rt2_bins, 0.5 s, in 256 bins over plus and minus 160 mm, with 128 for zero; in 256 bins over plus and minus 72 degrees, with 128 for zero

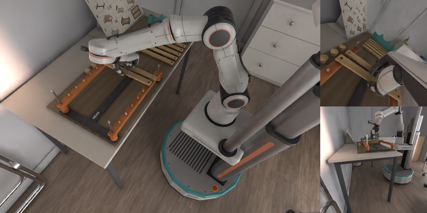R 579 175 884, 1 -6 -100, 18 -98 6, 22, tips 21 46 176, 33 89 178, 8 89 178, -15 61 79, -31 59 72. Base. Camera 60 635 1617, 27 -46 -84, -79 -61 8

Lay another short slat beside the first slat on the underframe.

0 128 129 122 119 127 128 242 128 128 128 128 128 128 128 128 128 128 128 128 128 128 128 128 128 128
